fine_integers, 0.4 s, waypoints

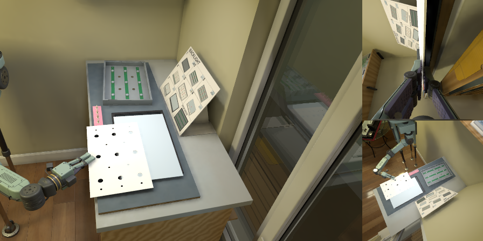R 647 -414 25, 71 70 -5, -7 0 -100, 2. Base. Camera 739 -1239 913, 24 74 -63, 97 -20 13
64708,-41428,2539,-15092,6697,-5748,227,0,0,0

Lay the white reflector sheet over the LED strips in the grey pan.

64710,-41440,2357,-15084,6782,-5683,0,13,-12,0
